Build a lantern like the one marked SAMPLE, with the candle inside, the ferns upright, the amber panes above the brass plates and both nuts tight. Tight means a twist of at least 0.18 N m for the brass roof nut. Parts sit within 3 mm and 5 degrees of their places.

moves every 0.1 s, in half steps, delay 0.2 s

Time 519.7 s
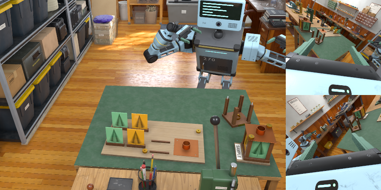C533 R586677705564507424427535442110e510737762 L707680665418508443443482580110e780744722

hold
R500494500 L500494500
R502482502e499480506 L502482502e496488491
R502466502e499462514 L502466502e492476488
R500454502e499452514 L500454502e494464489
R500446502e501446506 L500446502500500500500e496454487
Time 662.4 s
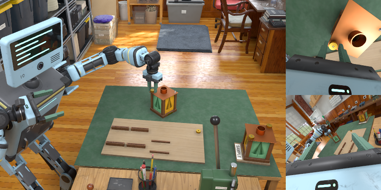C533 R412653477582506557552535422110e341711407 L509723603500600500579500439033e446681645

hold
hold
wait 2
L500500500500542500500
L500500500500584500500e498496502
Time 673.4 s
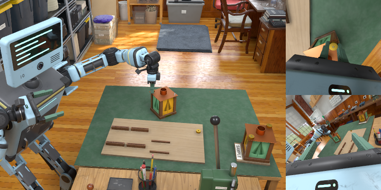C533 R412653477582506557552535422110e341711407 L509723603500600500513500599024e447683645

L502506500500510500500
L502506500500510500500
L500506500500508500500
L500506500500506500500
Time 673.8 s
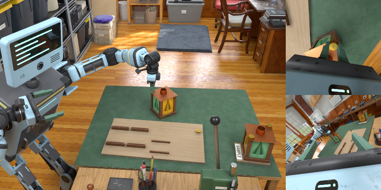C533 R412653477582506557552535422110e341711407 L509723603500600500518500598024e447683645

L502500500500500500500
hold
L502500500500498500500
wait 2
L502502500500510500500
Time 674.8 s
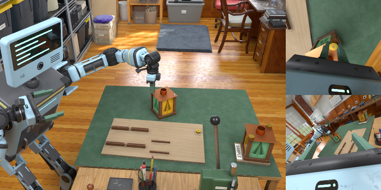C533 R412653477582506557552535422110e341711407 L509723603500600500527500596024e447684645

hold
L500498500
hold
hold
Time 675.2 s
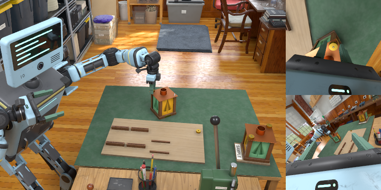C533 R412653477582506557552535422110e341711407 L509723603500600500528500596038e447684645

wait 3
L498472500
L498444500
L498424500
L498422500
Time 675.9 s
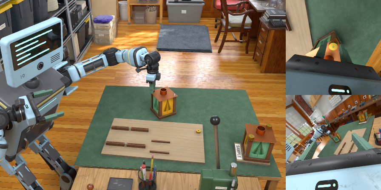C533 R412653477582506557552535422110e341711407 L509719603500600500529500596038e447682644

L500432500
L500452500
L500476500
hold
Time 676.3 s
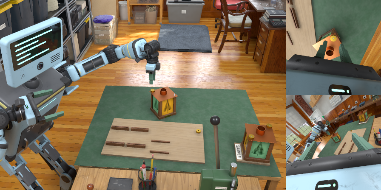C533 R412653477582506557552535422110e341711407 L509704603500600500529500596038e448676640

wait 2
L500500500
hold
B498502498
B495505496
B492507493
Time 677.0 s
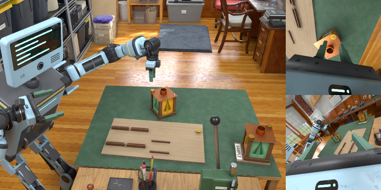C533 R412653477582506557552535422110e341711407 L509702603500600500529500596038e448676640

B490509491
B488512489
B486514487
B484516485
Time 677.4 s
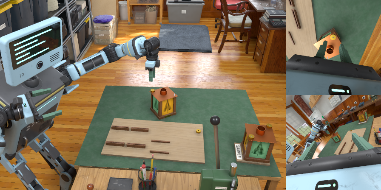C533 R408653479583506555550535421110e335711413 L508702603500600500531500595038e449676643

B482519482
B480521480
B477523479
B475524478
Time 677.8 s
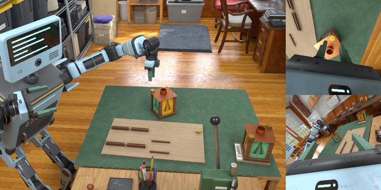C533 R401653486586506551546535418110e324711423 L508702604500600500536500593038e450676647

B474526475
B472529473
B470531472
B469532471
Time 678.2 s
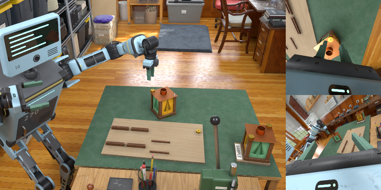C533 R392653496589506544540535415110e310711440 L506702607500600500542500591038e452676654

B468533469
B466534467
B465536466
B464537466
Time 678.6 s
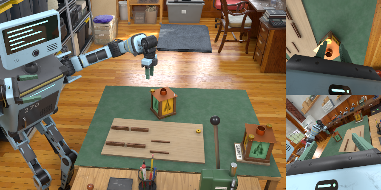C533 R381653510593506536532535412110e293711462 L505702610500600500550500586038e455676661

B463539465
B462540464
B461540463
B460541462
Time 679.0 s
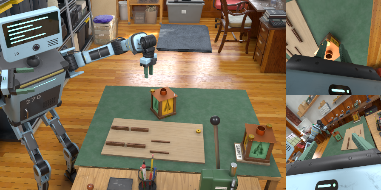C533 R370653527596506526522535409110e278711489 L504702613500600500559500581038e460676670

B461541462
B461541462
B461541462
B460541462
